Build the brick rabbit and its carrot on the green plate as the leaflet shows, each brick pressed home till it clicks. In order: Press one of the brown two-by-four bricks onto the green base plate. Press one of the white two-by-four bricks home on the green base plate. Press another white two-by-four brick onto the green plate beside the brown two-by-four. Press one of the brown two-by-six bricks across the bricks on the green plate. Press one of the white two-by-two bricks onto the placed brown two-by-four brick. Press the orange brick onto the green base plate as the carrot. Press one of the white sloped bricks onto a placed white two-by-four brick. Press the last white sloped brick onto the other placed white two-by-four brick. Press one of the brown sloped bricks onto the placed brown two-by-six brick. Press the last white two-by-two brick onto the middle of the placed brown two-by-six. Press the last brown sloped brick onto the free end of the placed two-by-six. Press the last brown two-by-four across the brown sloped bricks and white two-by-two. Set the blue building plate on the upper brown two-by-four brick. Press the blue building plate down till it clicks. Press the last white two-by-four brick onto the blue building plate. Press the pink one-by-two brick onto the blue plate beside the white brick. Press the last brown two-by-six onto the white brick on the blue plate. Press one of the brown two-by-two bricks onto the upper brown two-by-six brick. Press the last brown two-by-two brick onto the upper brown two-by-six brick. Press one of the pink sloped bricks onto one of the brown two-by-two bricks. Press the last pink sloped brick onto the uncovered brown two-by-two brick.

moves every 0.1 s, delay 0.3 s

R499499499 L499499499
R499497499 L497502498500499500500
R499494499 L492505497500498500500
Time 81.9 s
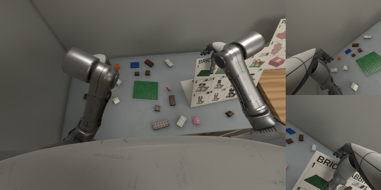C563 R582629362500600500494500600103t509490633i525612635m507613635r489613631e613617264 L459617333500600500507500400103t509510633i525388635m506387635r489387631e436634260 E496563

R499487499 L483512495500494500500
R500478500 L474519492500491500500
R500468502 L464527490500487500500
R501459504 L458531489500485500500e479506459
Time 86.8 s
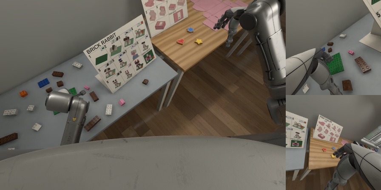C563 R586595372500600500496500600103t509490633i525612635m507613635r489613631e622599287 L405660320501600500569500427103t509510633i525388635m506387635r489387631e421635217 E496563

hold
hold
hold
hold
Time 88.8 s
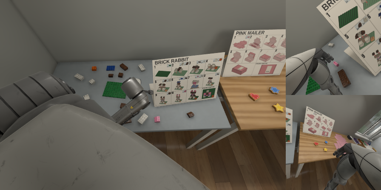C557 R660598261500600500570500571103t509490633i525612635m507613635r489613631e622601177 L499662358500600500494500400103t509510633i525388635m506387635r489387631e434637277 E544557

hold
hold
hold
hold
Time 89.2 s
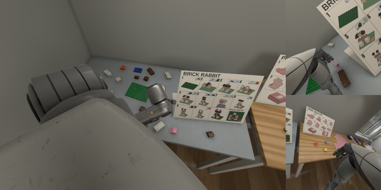C555 R663598228500600500583500556103t509490633i525612635m507613635r489613631e609602153 L524663355500600500474500403103t509510633i525388635m506387635r489387631e445638288 E555555

hold
Lr500503500
Lr499526500
Li501500500r499558482
Lr500561454
Lr501535447
Lr502511466
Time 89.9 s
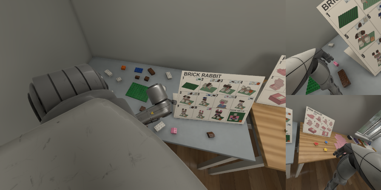C555 R663598228500600500583500556103t509490633i525612635m507613635r489613631e609602153 L524663355500600500474500403103t509510633i525388635m506387635r487420629e445638288 E555555

Lr501502488
Lr501500493
L499501500t501496501i500503501m500502500
L499505500t501493501i500506501m500506500
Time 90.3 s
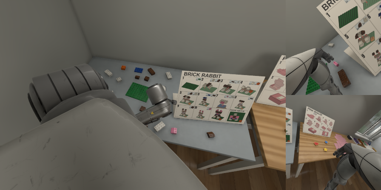C555 R663598228500600500583500556103t509490633i525612635m507613635r489613631e609602153 L524663355500600500474500403103t509510633i526388635m506387635r489457577e445638288 E555555

L499510500t502490500i500509500m500509500
L498517500t502490500i500510500m500510500
L498521501t501492500i500509499m500510500
L498518501t501497500i500504500m500505500
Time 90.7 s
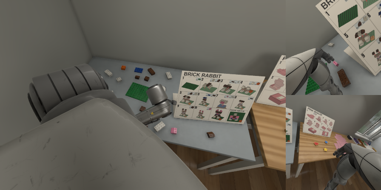C555 R663598228500600500583500556103t509490633i525612635m507613635r489613631e609602153 L524665355500600500474500403092t510502634i526395636m506393635r490456571e444638288 E555555

L499513500i500499500m501500500
L499507500t500490500i500503500m500504500r500500499
Lt500499500i500502500m500502500r499500500
Lt500494500i500503500m500504500
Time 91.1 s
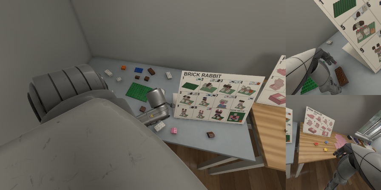C555 R663598228500600500583500556103t509490633i525612635m507613635r489613631e609602153 L524672356500600500474500403077t511495634i526402636m507402635r490456571e443638286 E555555

Lt499503500i500500499m500501500r500500501
Li500500499m501500500
Li500499500m500499500
hold
hold
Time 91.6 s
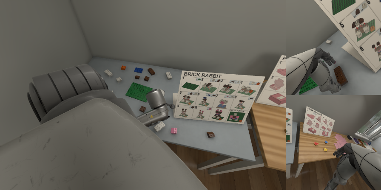C555 R663598228500600500583500556103t509490633i525612635m507613635r489613631e609602153 L524673356500600500474500403070t512491634i526405635m507405635r489456571e443638286 E555555

L499503500
L499506500
L499510500
L500513500
L500513500
L500510500
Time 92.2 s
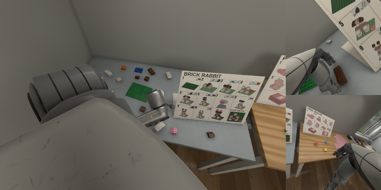C555 R663598228500600500583500556103t509490633i525612635m507613635r489613631e609602153 L524675356500600500474500403073t511493634i526404635m507404635r489456571e443638285 E555555

L499507500
L499505500
hold
hold
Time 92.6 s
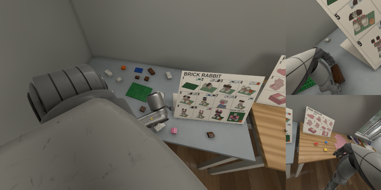C555 R663598228500600500583500556103t509490633i525612635m507613635r489613631e609602153 L524679356500600500474500403073t511493634i526404635m507404635r489456571e443638284 E555555

hold
L499500500t500498500i500504500m500504500
Lt501496500i500506500m500505500
Lm500505500
Lt501497500i500505500m500505500
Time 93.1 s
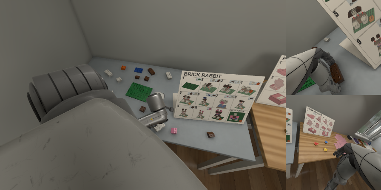C555 R663598228500600500583500556103t509490633i525612635m507613635r489613631e609602153 L524681356500600500474500403072t511493634i526404635m507404635r489456571e443638284 E555555

Lt501497500i500505500m500505500
Lt501496500i500505500m500505500
Lt500493500
Lt502474497i499511499m500511498r500500497
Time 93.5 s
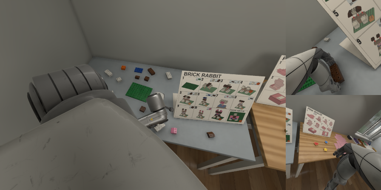C555 R663598228500600500583500556103t509490633i525612635m507613635r489613631e609602153 L524681356500600500474500403061t512489634i526412635m507412635r489456571e443638284 E555555

Lt504457490i498519497m499519495
Lt504453487i498523496m499522493r500500497
L499500500t505452485i498526495m499525492r500500497
Lt505453485r500500497
Lt505453485r500500497
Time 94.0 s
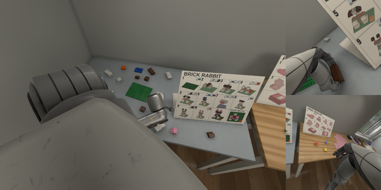C555 R663598228500600500583500556103t509490633i525612635m507613635r489613631e609602153 L524681356500600500474500403057t513486634i526413635m507413636r489456569e443638284 E555555

L498500500t504453485r500499497
Lt504453485r500499497
L499500500t504453485r500499497
L500498500t504453485
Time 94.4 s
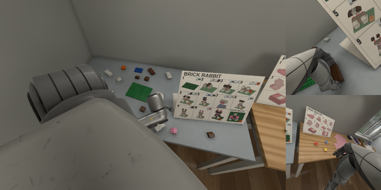C555 R663598228500600500583500556103t509490633i525612635m507613635r489613631e609602153 L524681356500600500474500403057t513486634i526413635m507413635r489456565e443638284 E555555

L500495500t504453485r500499498e499500505
L498491502t504453485
L494487505t504453485r500499499
L487485512500501500500t504453485
